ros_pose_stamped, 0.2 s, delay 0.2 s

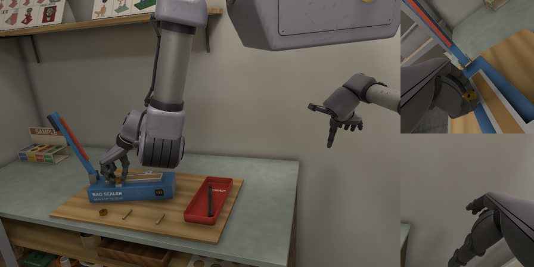R 304 -285 172, 33 -8 -94, 55 -79 26, 96, tips 15 -12 123, 26 105 124, 5 106 125, -16 106 122, -40 102 103. L 398 475 103, -1 0 -100, -30 -95 1, 19, tips 16 -29 124, 22 -63 125, 5 -62 125, -12 -43 56, -28 -40 51. Base. Camera -562 318 570, 93 -14 -34, -18 -98 -9
right_pose: {position: {x: 0.3042, y: -0.2846, z: 0.1719}, orientation: {x: 0.936, y: 0.308, z: 0.147, w: 0.089}}
right_gripper: {position: 0.0960}
right_thumb: {thumb_x: 0.0150, thumb_y: -0.0121, thumb_z: 0.1231}
right_index: {index_x: 0.0259, index_y: 0.1054, index_z: 0.1244}
right_middle: {middle_x: 0.0050, middle_y: 0.1063, middle_z: 0.1253}
right_ring: {ring_x: -0.0161, ring_y: 0.1062, ring_z: 0.1217}
right_little: {little_x: -0.0397, little_y: 0.1020, little_z: 0.1032}
left_pose: {position: {x: 0.3982, y: 0.4746, z: 0.1026}, orientation: {x: 0.988, y: -0.153, z: -0.003, w: 0.002}}
left_gripper: {position: 0.0186}
left_thumb: {thumb_x: 0.0163, thumb_y: -0.0291, thumb_z: 0.1240}
left_index: {index_x: 0.0219, index_y: -0.0631, index_z: 0.1248}
left_middle: {middle_x: 0.0050, middle_y: -0.0623, middle_z: 0.1252}
left_ring: {ring_x: -0.0118, ring_y: -0.0432, ring_z: 0.0555}
left_little: {little_x: -0.0277, little_y: -0.0398, little_z: 0.0509}
base: {forward: 0.0000, left: 0.0000, turn_left: 0.000}

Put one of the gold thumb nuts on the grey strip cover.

right_pose: {position: {x: 0.3043, y: -0.2847, z: 0.1721}, orientation: {x: 0.936, y: 0.308, z: 0.147, w: 0.090}}
left_pose: {position: {x: 0.3966, y: 0.4742, z: 0.1024}, orientation: {x: 0.824, y: -0.567, z: -0.002, w: 0.001}}
left_gripper: {position: 0.0034}
left_thumb: {thumb_x: 0.0165, thumb_y: -0.0452, thumb_z: 0.1199}
left_index: {index_x: 0.0209, index_y: -0.0551, index_z: 0.1228}
left_middle: {middle_x: 0.0050, middle_y: -0.0534, middle_z: 0.1212}
left_ring: {ring_x: -0.0116, ring_y: -0.0433, ring_z: 0.0556}
left_little: {little_x: -0.0275, little_y: -0.0399, little_z: 0.0508}
base: {forward: 0.0000, left: 0.0002, turn_left: 0.000}
